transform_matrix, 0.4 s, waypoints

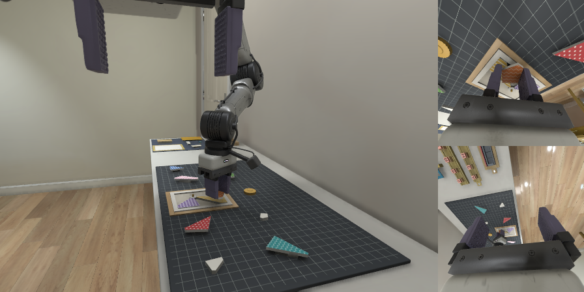R 600 50 338, 0 0 -100, 0 -100 0, 94. L 240 203 54, 0 0 -100, 52 -86 0, 34. Base. Camera 821 32 314, -93 28 -22, 28 96 1
right matrix: 1.000 0.000 0.000 0.600 0.000 -1.000 0.000 0.050 0.000 0.000 -1.000 0.338; gripper: 0.094
left matrix: 0.856 0.516 0.000 0.240 0.516 -0.856 0.000 0.203 0.000 0.000 -1.000 0.054; gripper: 0.034
base: 0.000 0.000 0.000

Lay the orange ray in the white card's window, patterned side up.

left matrix: 0.350 0.937 0.000 0.178 0.937 -0.350 -0.002 0.138 -0.002 0.001 -1.000 0.050; gripper: 0.032
